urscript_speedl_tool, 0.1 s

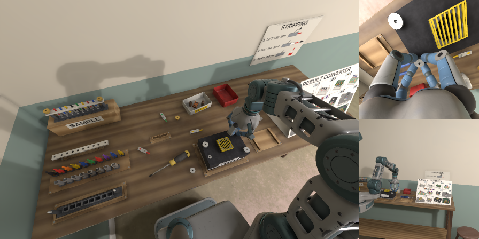R 260 591 312, 0 100 0, -61 0 79, 17, tips 0 -18 157, 19 0 157, 0 18 157, -18 0 157. Base. Head 70 58. Camera 696, 0 85 53, 100 0 0

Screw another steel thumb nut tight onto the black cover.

speedl(in_tool([0.009, 0.001, 0.000, -0.02, -0.01, 2.22]), a=5)
rq_move(251)
set_thumb([0.000, 0.000, 0.000])
set_index([0.000, 0.000, 0.000])
set_middle([0.000, 0.000, 0.000])
set_ring([0.000, 0.000, 0.000])
set_base([0.000, 0.000, 0.00])
set_head([0.00, 0.00])
